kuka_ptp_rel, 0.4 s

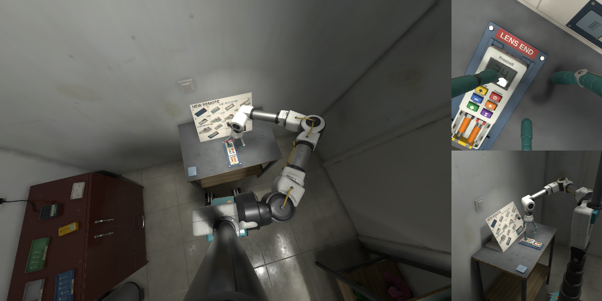R joints 94 43 -112 100 -91 70 -40, 485 -145 53, -1 1 -100, 12 -99 -1, 76, tips 0 -48 202, 37 21 199, -37 21 200. Torso joints 390. Base. Camera 49 -16 1069, 36 -5 -93, -14 -99 0

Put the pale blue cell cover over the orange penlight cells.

PTP_REL {A1 0.02, A2 -0.01, A3 0.12, A4 -0.03, A5 0.04, A6 0.11, A7 -0.03}
GRIP(71.8)
SET_thumb({thumb_x 0.0, thumb_y 6.3, thumb_z -2.3})
SET_base({forward 0.3, left 0.2, turn_left 0.01})
